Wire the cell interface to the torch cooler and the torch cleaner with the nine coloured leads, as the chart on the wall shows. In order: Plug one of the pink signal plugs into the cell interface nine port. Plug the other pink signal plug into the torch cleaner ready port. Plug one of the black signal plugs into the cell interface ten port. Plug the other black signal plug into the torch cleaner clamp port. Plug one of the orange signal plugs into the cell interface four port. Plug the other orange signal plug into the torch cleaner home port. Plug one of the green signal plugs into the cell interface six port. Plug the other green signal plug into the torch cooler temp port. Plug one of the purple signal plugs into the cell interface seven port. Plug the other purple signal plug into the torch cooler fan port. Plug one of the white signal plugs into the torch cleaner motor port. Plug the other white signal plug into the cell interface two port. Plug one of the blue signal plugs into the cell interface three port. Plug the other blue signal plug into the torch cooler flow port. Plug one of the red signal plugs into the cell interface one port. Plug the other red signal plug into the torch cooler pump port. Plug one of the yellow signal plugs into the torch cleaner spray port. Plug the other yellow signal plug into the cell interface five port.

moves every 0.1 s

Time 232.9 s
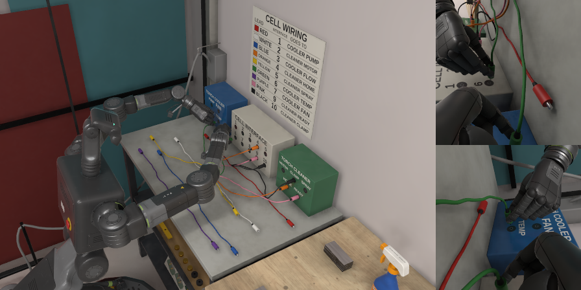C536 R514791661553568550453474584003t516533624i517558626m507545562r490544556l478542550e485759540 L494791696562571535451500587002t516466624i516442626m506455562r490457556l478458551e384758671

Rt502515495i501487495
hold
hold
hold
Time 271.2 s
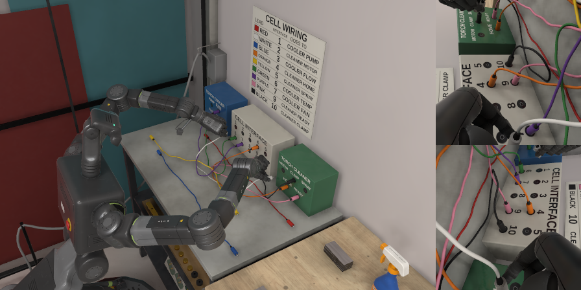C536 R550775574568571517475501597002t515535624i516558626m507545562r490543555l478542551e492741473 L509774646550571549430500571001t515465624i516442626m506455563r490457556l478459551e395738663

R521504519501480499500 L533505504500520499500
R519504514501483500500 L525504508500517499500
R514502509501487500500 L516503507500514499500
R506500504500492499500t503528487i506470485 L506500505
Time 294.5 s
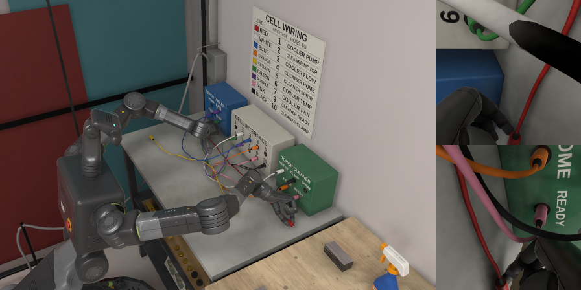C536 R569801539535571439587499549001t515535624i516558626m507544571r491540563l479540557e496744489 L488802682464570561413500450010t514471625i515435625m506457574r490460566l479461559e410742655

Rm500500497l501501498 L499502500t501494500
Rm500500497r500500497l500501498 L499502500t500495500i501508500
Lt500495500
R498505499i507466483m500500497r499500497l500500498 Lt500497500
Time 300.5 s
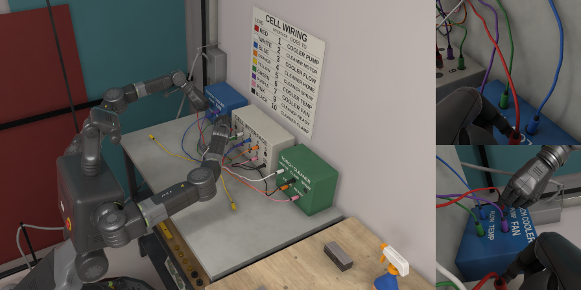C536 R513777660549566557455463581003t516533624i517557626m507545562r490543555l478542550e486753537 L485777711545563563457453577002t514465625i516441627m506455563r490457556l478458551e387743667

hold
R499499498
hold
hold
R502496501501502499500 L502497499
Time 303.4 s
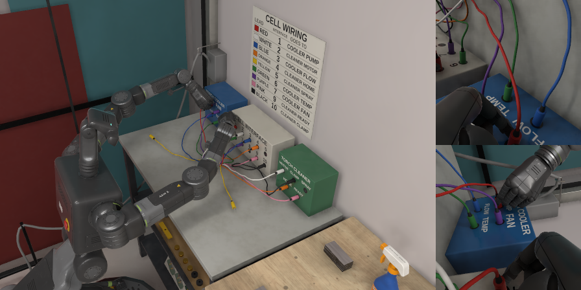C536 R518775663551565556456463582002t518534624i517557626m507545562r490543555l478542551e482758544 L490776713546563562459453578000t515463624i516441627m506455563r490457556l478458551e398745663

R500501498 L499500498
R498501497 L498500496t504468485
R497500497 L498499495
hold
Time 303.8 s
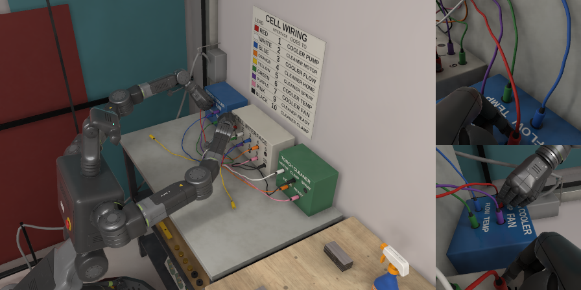C536 R518776663551565556457463582002t516534624i516557626m507545562r490543555l478542551e484756542 L490776713546563563458453578001t514464625i516441627m506455563r490457556l478458551e394744665

hold
Rt502524490i504475488
Rt501516495i502483494l501501499
Rt501515495i502485494
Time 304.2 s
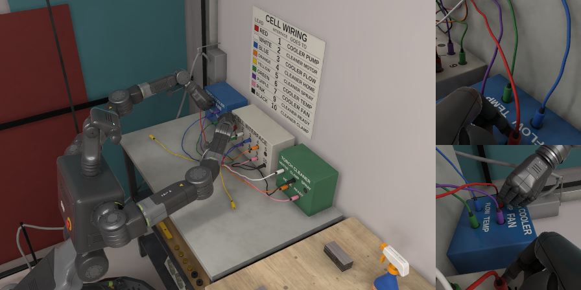C536 R518776663552565556457464582002t515534624i516557626m507545562r490543555l478542551e484756541 L490776713546562563458453578001t514464625i516441627m506455563r490457556l478458551e393744665

Rl501500500
R498498498
R497497497
hold
Rt502517494i503483494
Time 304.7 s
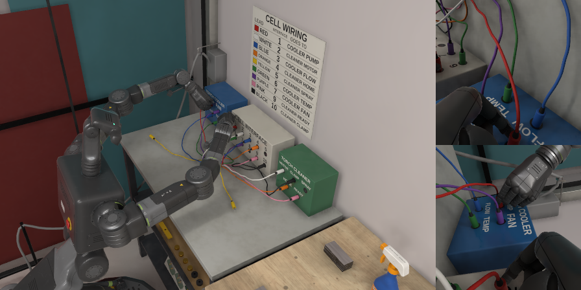C536 R518776663552565556457464583003t514533624i516558626m507545562r490543555l478542551e484755541 L490776713546562563458453578001t514464624i516441627m506455563r490457556l478458551e393744665

Rt503520493i504480492
Rt503523491i504477490
Rt503520493i502480492 Lt504473489i505529487
R499498500t501507498i498491497 L501499498t502489497i502512497
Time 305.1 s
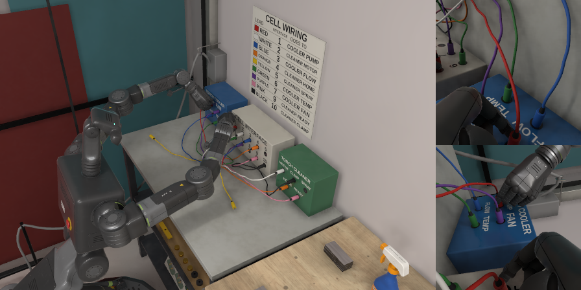C536 R518776663552565556457464583002t514534624i518557626m507545562r490543555l478542551e484755541 L490776713546562563458453578001t514464625i516441627m506455563r490457556l478458551e393744665

R501497502t500499500i499501500 L503499499t500501500i500499500
R503498501t501498500i500502500 L503499500t500501500
R502499500t500499500i499503500 Lt499502499i499498499
R500500498t500499500i499504500 L501499499i499498499
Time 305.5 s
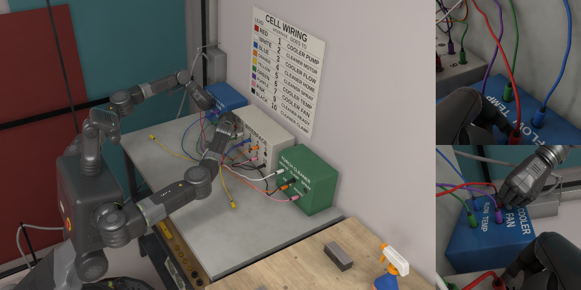C536 R519775663552565556457464582006t515531624i517559626m507545562r490543555l478542551e483757543 L490776713547563563458453578004t514466625i516439627m506455563r490457556l478458551e395745664

R497499497t500496500i499506500m500500501r500499501l500500501 L498498497t500504499i499495499m500500501r500500501l500500501
R494497495t500490500i499511500m500499505r500498504l500498504 L494496495t500510500i499492499m500502504r500500503l501502503
R492495493i499509499m500497506l500499503 L491494494500499500500t501512500i500491499m500503505r500503505l501503504
R487492488t500495500m499500506r500498506l501498505e507483487 L486491491500493498500t501507500i500495499m500501508r500502506l500501503e478491506
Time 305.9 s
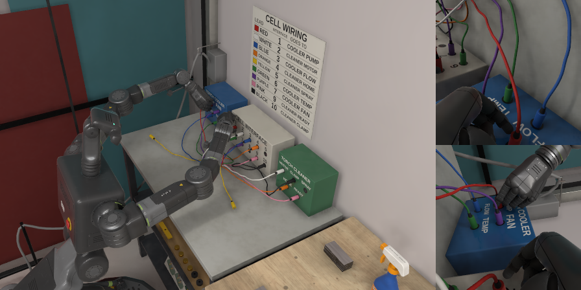C536 R517775663552565556457464582018t515523625i515569626m507544566r490541559l478540554e484755541 L489776712546563563458453578016t514475624i515432625m506457566r490458559l478460554e393744666

R483490483t500501500m499500506r500499504l501500503e507471480 L482490487499487496500t501502500i500498500r500501503l500500502
R483490483500502500500m500501506l500500503e502463483 L482491487499487496500t500499500m500499505r500500502l500500502
R487493484499504501500m500499504r500500502l500500502e494459490 L486493489499491497500r500500502
R490496487498506501500m500500502r500500502e489462496 L491496493500494498500m500500502l500500502
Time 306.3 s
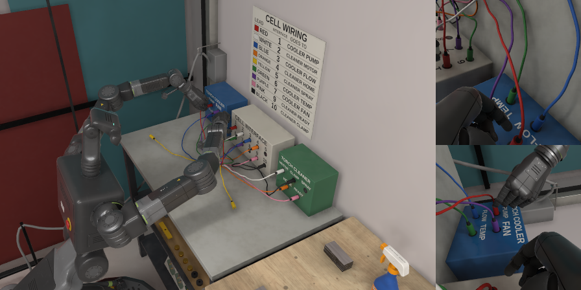C536 R511772658553565555458464583019t515523625i515571625m506543573r490540563l478540557e485741535 L483773709540561568445456571019t515477624i515429625m507457573r490460563l478460556e381740668

R493497487498507501500m500500501r500500502l500500502e486464498 L492497494500494498500r500500502
R491497487499507501500r500500502e490474497 L492496494500494498500r500500502l501500502
R490498486499506502500l501500501e499489494 L491495493500495498500r500500502
R490497483499508502500e509503488 L489495492499494498500
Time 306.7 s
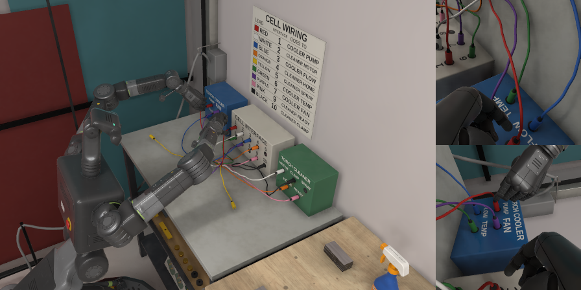C536 R509771653556567549466465587018t515524625i515571625m506543574r490540565l478540559e481731532 L480772707536560571439458567019t515477624i515429625m507457574r490460565l479460558e377739669

R490496474497513502500e514508482 L483495488499489497500l500501501
R491493463496518502500l500499500e512501478 L476495484499485495500
R494491455496521501500e506490477 L471494482499482494500
R497493453496522501500e500483480 L469495482499481494500
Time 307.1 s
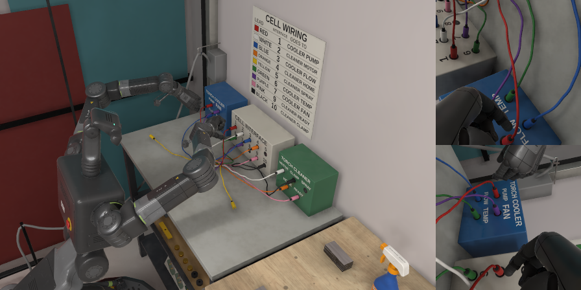C536 R506769641563570534485468594018t515524625i515571625m506543574r490540566l479539559e486731524 L471770703527560576426462556019t515477624i515429625m507457574r490460566l478461559e366737669

R501496454495522502500 L470496483499481494500
R506497454494523503500 L470497484499481494500
R508498455494522503500 L471497484498481494500
R509498454495522502500e494483488 L470498483498481494500
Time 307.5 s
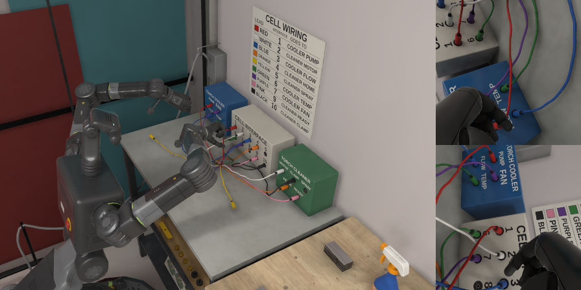C536 R507768623567573511514473595018t515524625i515571625m506543574r490540566l479539559e485725517 L459769697512559580412470536019t515477624i515429625m507457574r490460566l478461559e356738670

R509498454495522502500 L470498483499481494500
R510498454494523502500 L470499483499481494500
R510499454494523503500 L471501483499480494500e489509501
R511501454494522503500 L472503483498480494500
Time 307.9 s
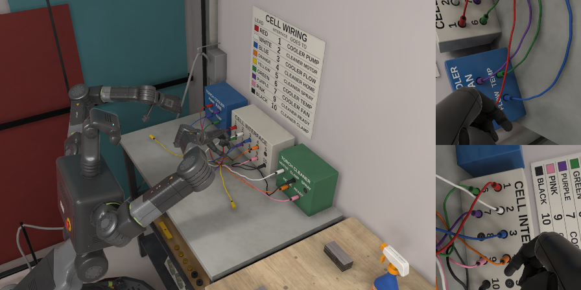C536 R510768605565575487541480589018t515524625i515571625m506543574r490540566l479539559e483720513 L447770691497560580403478513019t515477624i515429625m507457574r490460566l478461559e350740670

R511503454494522503500e496491492 L472505483498481495500
R510504454494522503500e496492494 L472506482499481495500
R508506455495522503500e497494495 L473510482499481495500
R508510456495522503500e499497495 L475514483499481494500
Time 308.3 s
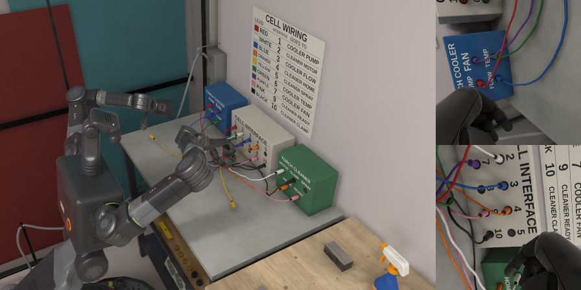C536 R513770587555576465565487575018t515524625i515571625m506543574r490540566l479539559e482717509 L436773685482563576402485489019t515477624i515429625m507457574r490460566l478461559e347743670

R506517458495523502500 L478518484499481494500
R503525462494523502500 L481521485499481494500
R501533468494522503500 L483525487499481495500
R501538474495522503500 L485528491499481494500
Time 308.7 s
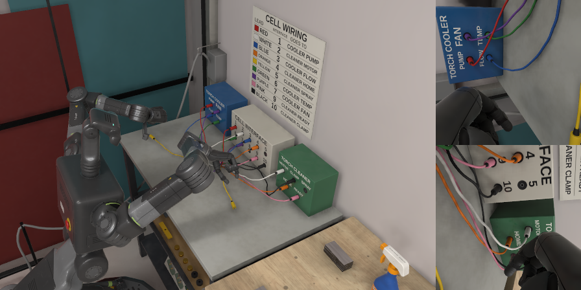C536 R514777574542575449582492556018t515524625i515571625m506543574r490540566l479539559e483719510 L428780680471566570406492468019t515477624i515429625m507457574r490460566l478461559e348744670

R502539480495522502500 L487530496499481494500
R503536486495521502500e504520527 L490530499498481494500
R504528491496518502500 L493525501499484495500
R503519494497514502500 L496517502499488497500
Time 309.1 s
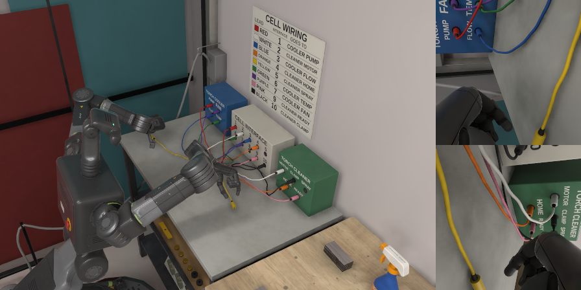C536 R515792566521572434596499529018t515524625i515571625m506543574r490540566l479539559e485726518 L423793679459570559417499444019t515477624i515429625m507457574r490460566l478461559e353746671

R502510496498508501500 L498508501500493498500
R500503497
hold
hold
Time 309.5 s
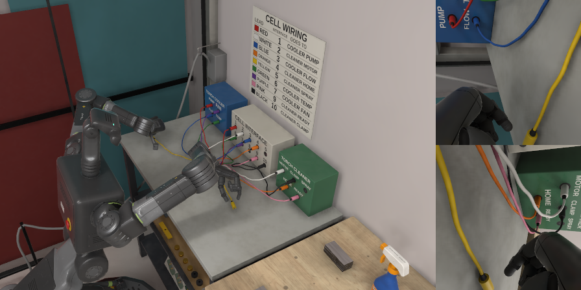C536 R515795565516571431598500522018t515524625i515571625m506543574r490540566l479539559e486728520 L423795680457571556421500439019t515477624i515429625m507457574r490460566l478461559e354746672

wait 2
L500499498
R502500500
L500498497
hold
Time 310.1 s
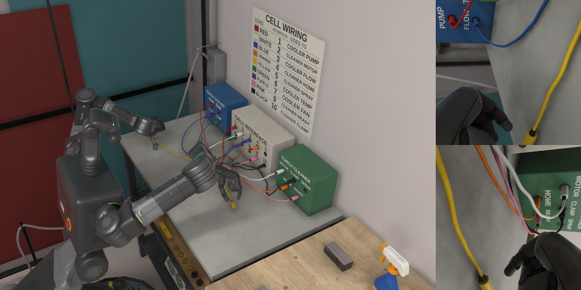C536 R515795566516571431598500522018t515524625i515571625m506543574r490540566l479539559e486729520 L423795679457571556421500439019t515477624i515429625m507457574r490460566l478461559e354746672

hold
hold
R500507497t500505500i500496500 L499507502500499500500t500496500i500505500
R500515495 L498515504
R501519494500499500500t500505500i500496500 L498518505t500496500i500505500
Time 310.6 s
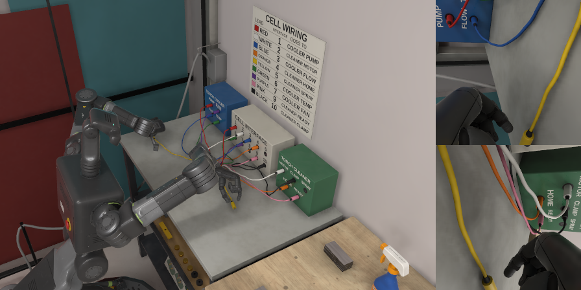C536 R516798565516571431597500522014t515527625i515568625m506543574r490540566l479539559e487730520 L423798680456571555421500438014t515474624i515432626m507457574r490460566l478461559e355747672

R501514495t500505500i500496500 L498513503500499500500t500496500i500506500e502502500
R500508497t500505500i500496500 L499508501t500496500i500506500
R499504498t500504500i500496500 L499504499t500496500i501506500
R499502499500499500500t500505500i500496500 Lt500496500i501506500
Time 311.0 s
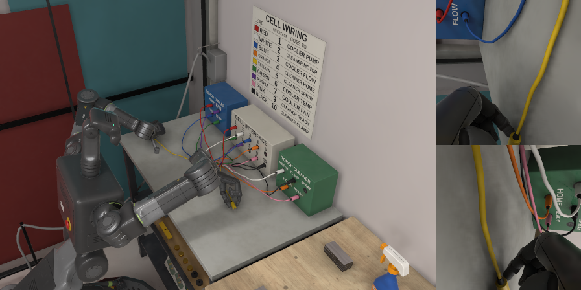C536 R516802564516571431597500523007t515532625i515565625m506543574r490540566l479539559e488732520 L422802681456571555422500438008t515470624i515438626m507457574r490460566l478461559e355748672

Rt500505500i500495500 Lt500496500i501506500
Rt501505500i501494500 Lt500496500i501507499
Rt501506500i501493500 Lt500501500i501507499
Rt501506498i501492498 Lt501490497i502515495m500500499r500500499l501500499
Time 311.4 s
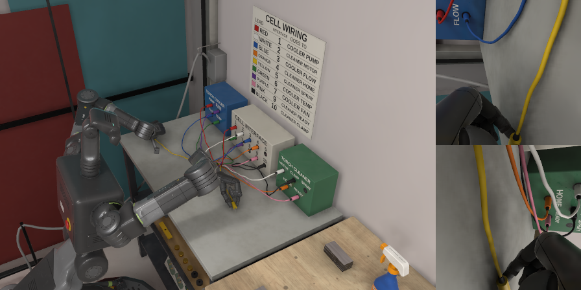C536 R516802564517570431597499524002t514536625i515563627m506543574r490540566l479539559e488732520 L422802681456571555422501438004t515468625i515440627m507457574r490460566l478461559e355748672

R499500498t502518493i503481493m500500498r500500498l500501498 L499499499t503478491i505525489m500500497r500500497l501499497
R500494498t504528487i506471486m500500497r500500497l501500497 L500494498t504469486i507532483
R500487498500499501500t504530485i506469484l501501497 L501486498500501501500i506530484m500500497r500500497l501500497
R501478498500493500500t503526488i505473487m500500497r500500497l501501498 L506473496500507500500t503473489i505527487m500500497r500500497l500500498
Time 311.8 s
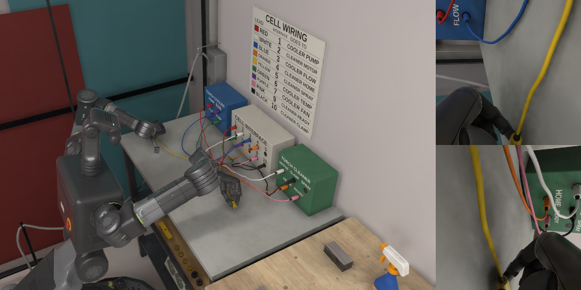C536 R516800564517570431597500524000t515537624i515560626m507544572r490540563l479539557e487731520 L423800681456571555422500438001t515466624i516443626m507457571r490460563l479460556e355748672

R501473498500487500500t502519493i503481493m500500497r500500497l501501498e496481483 L511464493500513500500t502481493i504519492m500500497l500500498
R502471498499482501500t502513495i502486495m500500497l500500498e495478478 L520458489500517500500t501486496i502515495m500500497r500500497l500500498
R505471497499481501500m500500497r500500497l500500498 L529456487500518500500m500500497l500499498
R507472497498481501500m500500497l500500498 L538459483500518500500t505486496i497515494m500500497r500499497l500499498e517477495
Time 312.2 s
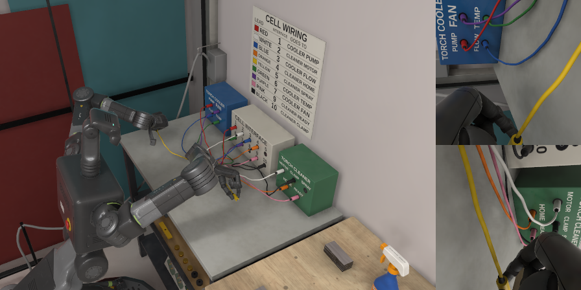C536 R517791564529570434591501541001t514537624i516561626m507544569r490540560l479540555e486724512 L428788679465571562413500452001t513466624i519443626m507457568r490460560l479460554e353744671

R509473497499481501500i502486495m500500497r500501497l500501498 L543465479500517500500t506484495i502517493m500500497l500499498e523476495
R511474497499481501500 L546474474500518500500t506480493i504519492r500499498l500499498e528477494
R512476496499481501500m500500497l500501498 L547480471500518499500t504477491i503521490m500499498r500499498e530481494
R515477494499482500500r499501499 L547486469500518499500t504474489i502524488l500499499e531483493
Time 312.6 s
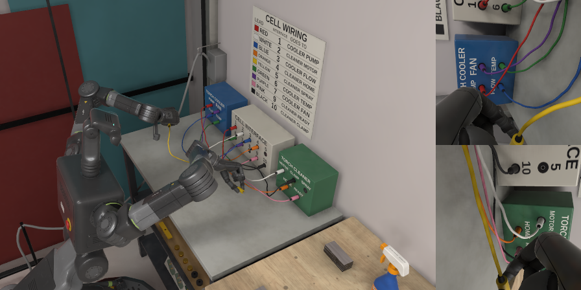C536 R522780564545569443576503564001t515537624i516561626m507544565r490541557l479541552e485719500 L448775670482571568403499476001t515467624i522444626m507456564r490459557l478459551e363735669

R517479493499481500500 L547490467500518499500t505472488i500527486m500499499r500499499
R520484490499481501500t501516495i502484495m500501499r500501499 L546493466500518500500t508470487i501530484m500499499r499498499
R523487489499481501500t501514495i502486495r500501499 L546494465500518500500
R524491488499481501500t502517494i503483494r500502499 L546496464500518500500i506529485e535493490
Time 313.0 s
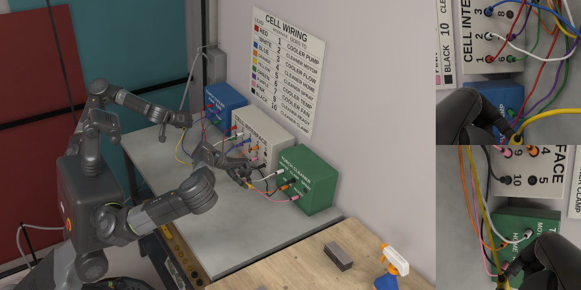C536 R529774562556568453561505579001t515537624i516561626m507544563r490542556l478541551e485720486 L464772659497571571400499496002t514467624i516444626m507455563r490457556l478458551e376730665

R525493487498481501500t502520493i504479492 L546498464500518499500t507469486e534494489
R525496487498481501500t502523491i504476490 L546498464500518499500e533496489
R525497486499481501500t503525489i504474488 L545499465500518499500e533500489
R524500487499481501500t503527487i504471486 L545500465500518499500e532502489
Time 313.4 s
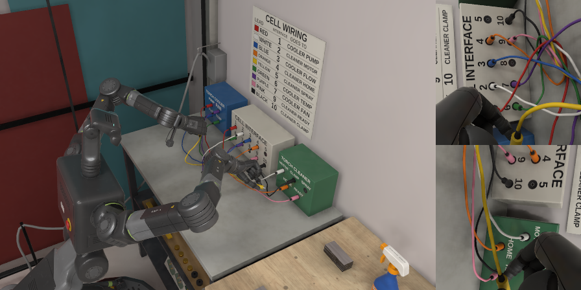C536 R540772557566568469536508593000t515538624i515561626m507545563r490543556l478541551e486725473 L484772643515571569403499522002t519466624i516444626m507455563r489457556l478458551e389728661

R524500486499481500500t504529486i506470485 L545500466500518499500t502469486e532502487
R525501487499480500500t503526489i505473488 L545500465500519499500e533503485
R525501486499480501500t503527487i506471486 L545501466500519500500
R525501487499481501500t503528486i506470485 L545501466499518500500
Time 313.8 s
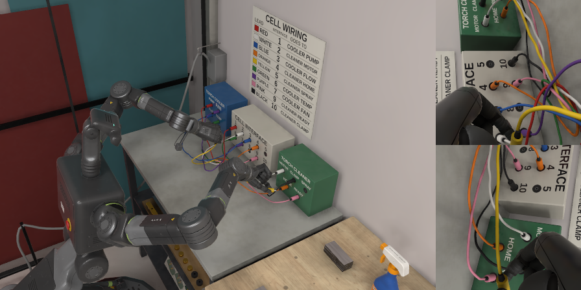C536 R550773553571569485512510599000t515538624i516561626m507545563r490543556l478541551e485732464 L502772629531571564411499545002t519466624i516444626m507455563r489457556l478458551e402729655

R526500488499481500500 L546501467499518499500
R526501489498481500500t502525489i505473488 L545501467500518499500t501470486e533510480
R527501489498481500500t502526488i505471486 L545501468500518499500e532510478
R527502492498480501500t502525489i505472487 L546502469500518499500
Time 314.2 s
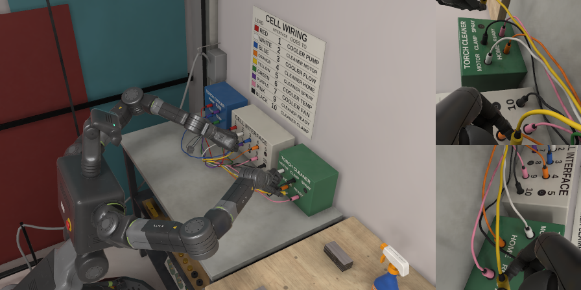C536 R560774548572569501487512599000t516538624i516561626m507545563r490543556l478541551e487738461 L521773616545571554424499565002t518466624i516443626m507455563r489457556l478458551e415733647

R527503496499480500500t501517494i503480492m500501499l500501499 L546503472500518499500
R526503502499480500500t500512496i500485494 L543505482500519499500
R525503505499481500500 L537505493500518499500t500470487
R521502507498483500500i501485495 L527503504499515499500
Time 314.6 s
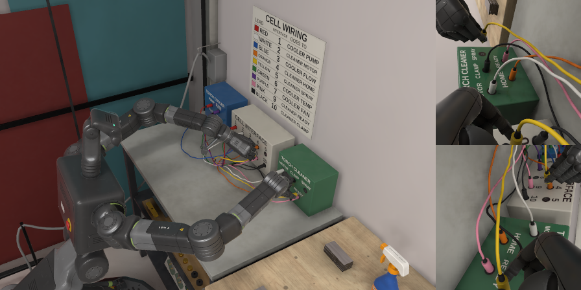C536 R571776548569570518463512592002t515537624i515561625m507546562r490543556l478542550e492745467 L538775607557571542441499581002t518466624i516443626m507455563r489457556l478458551e426742638

R515501508499486500500l500500501 L518502506500512499500
R507499505499492499500 L508500505500507499500
hold
Lt503472488i505527487
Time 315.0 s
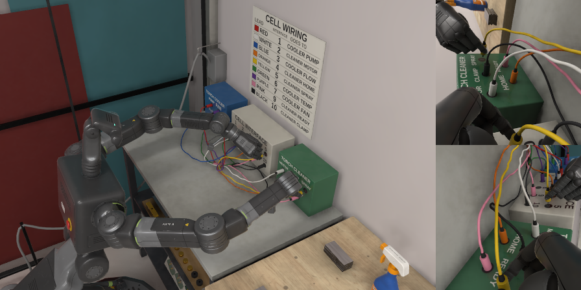C536 R576776551566570526452514586002t515537624i515561626m507546562r490543556l478542551e495748475 L543776608561571535450500587002t515466624i516444626m507455563r489457556l478458551e430747636

Lt503480493i504519493
Lt502485495i502514495
R499499501 Lt503486495
Lt505487496i497515494
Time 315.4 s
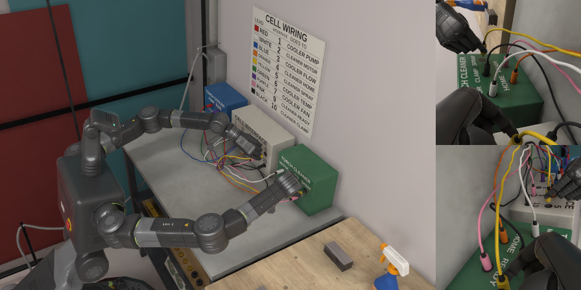C536 R575776550567570526452514587002t515537624i515561626m507546562r490543556l478542551e495748475 L543776608561571535450500587002t512466624i517443626m507455563r489457556l478458551e429747636

L497499502t506486496
hold
hold
hold
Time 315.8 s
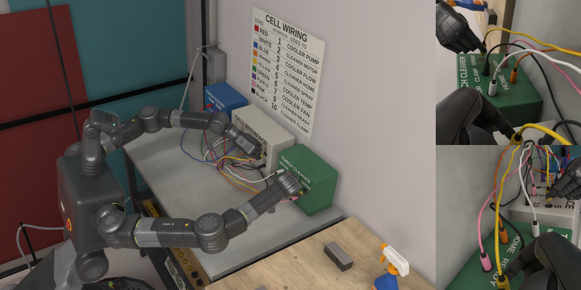C536 R575776550567570526452514587002t515537624i515561626m507546562r490543556l478542551e495748475 L543776608561571535450500587003t515467624i516443626m507455563r489457556l478458551e429747636

hold
hold
L498499500
hold
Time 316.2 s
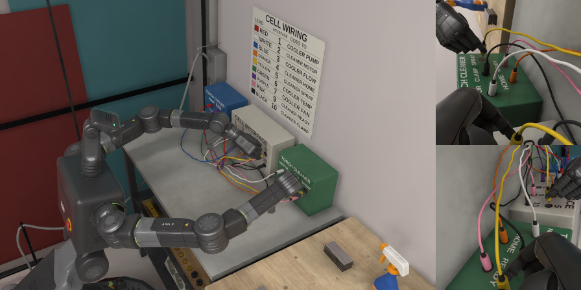C536 R576776550567570526452514587002t515537624i515561626m507546562r490543556l478542551e495748475 L543776608561571535450500587003t516467624i516443626m507455563r489457556l478458551e429748636

hold
hold
hold
hold
hold
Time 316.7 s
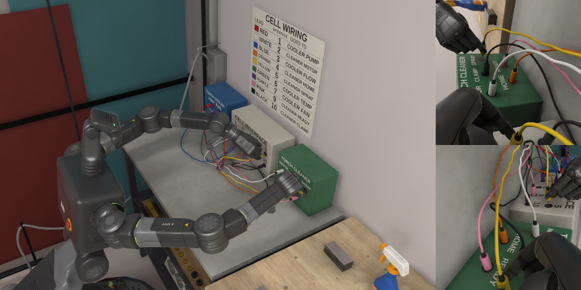C536 R576776550567570526452514587002t515537624i515561626m507546562r490543556l478542551e495748475 L543776608561571535450500587003t516467624i516443626m507455563r489457556l478458551e429748636

hold
hold
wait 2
Li502514495
hold
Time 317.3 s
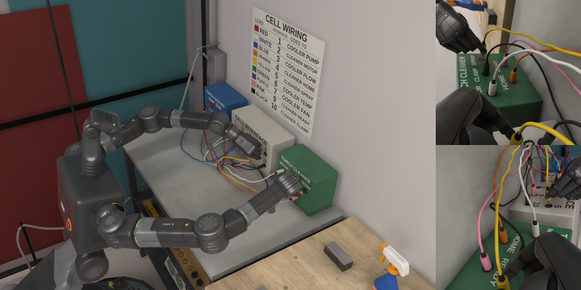C536 R576776550567570526452514587002t515537624i515561626m507546562r490543556l478542551e495748475 L543776608561571535450500587003t516467624i516443626m507455563r489457556l478458551e429748636

hold
hold
hold
hold
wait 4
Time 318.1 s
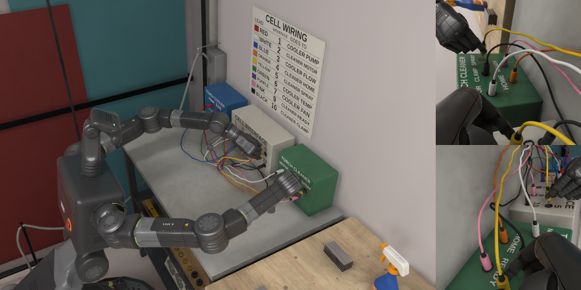C536 R576776550567570526452514587002t515537624i515561626m507546562r490543556l478542551e495748475 L543776608561571535450500587003t516467624i516443626m507455563r489457556l478458551e429748636

hold
hold
Rt499513496m500499501
hold
hold
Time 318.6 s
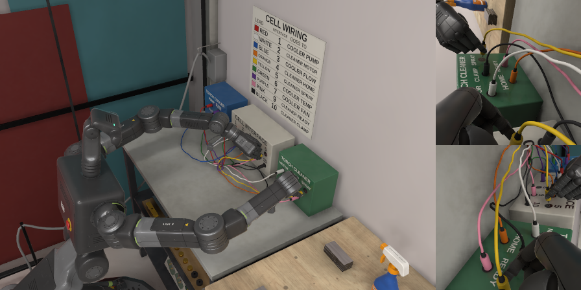C536 R576776550567570526452514587001t514537624i515561626m507545563r490543556l478542551e495748475 L543776608561571535450500587003t516467624i516443626m507455563r489457556l478458551e429748636

R502497502499497501500 L502497502499503502500
R505497505499494502500 L505497503498505503500
R507498507499494502500 L506498504498505503500
R506499505 L505499504t502483494i503516494
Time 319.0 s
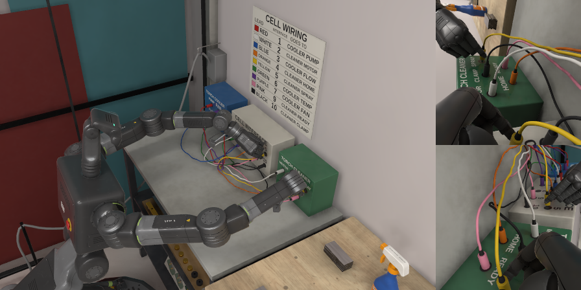C536 R578776552563572529447514583001t514537624i515561626m507545563r490543556l478542551e496748482 L545776609560573531455500589003t516467624i516443626m507455563r489457556l478458551e432750633

R504498503 L503498504t501484495i502514495
R504497502t500516494i503482493 L502498505t501483494i503516494
R504499503t501519492i504479491 L502500506t501480493i503519493
R505500503t501522491i505476490 L503500506t501477491i504522491
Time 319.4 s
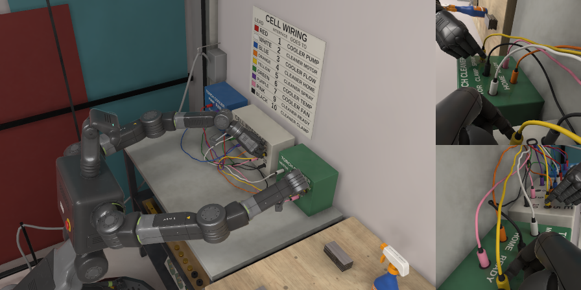C536 R579776552563572529446514583000t515537624i516561625m507545563r490543556l478542551e497748486 L546776610561574530455500589002t517466624i516443626m507455563r489457556l478458551e433750631

Rt501524489i505473488 L503500506t502475490i504525489
Rt501527488i506471487 Lt502472488i505528487
Rt501528487i506470485 L501500505t502470486i506530484
hold
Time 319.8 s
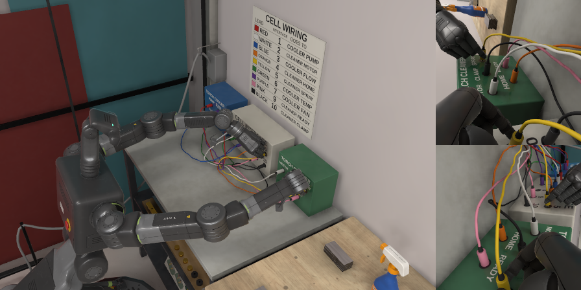C536 R579776552563572529446514583000t516538624i516561625m507545563r490543556l478542551e497749487 L546776610561574530455500590001t517465624i516443626m507455563r489457556l478458551e433751630

hold
hold
hold
R503499502 L502499506
R504499502 L503499507
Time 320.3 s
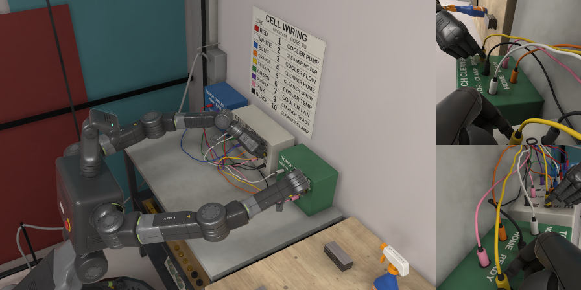C536 R579776552563572529446514583000t516538624i516561625m507545563r490543556l478542551e497749488 L546776610561574530456500590001t517465624i516442626m507455563r489457556l478458551e433751630

R506499503 L505499509
R508500504 L507499510
R509500505 L508500511
R509501504 L508501512
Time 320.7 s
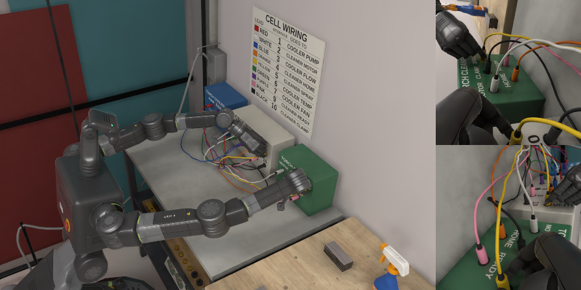C536 R580776553563572529446513583000t516538624i516561625m507545563r490543556l478542551e497749492 L547775611561574530456500590001t518465624i516442626m507455563r489457556l478458551e435751628

R508500502 L506501512
Rt502528486i505470486 Lt501472488i506532484
R506500503 L505500510
R505500504 L505500508
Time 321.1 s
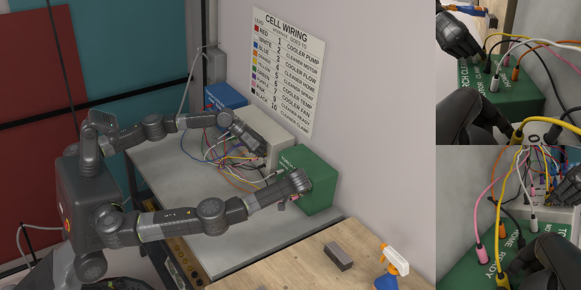C536 R581776553563572529446513583000t517539623i516562625m507545563r490543556l478542551e497749494 L548775611560574530456500590001t519465624i517442626m507455563r489457556l478458551e435751627

R501500503 L502500505
R497500500 L498500502
R495499499e499496480 L496500500
R494499499 L495500498e495495508
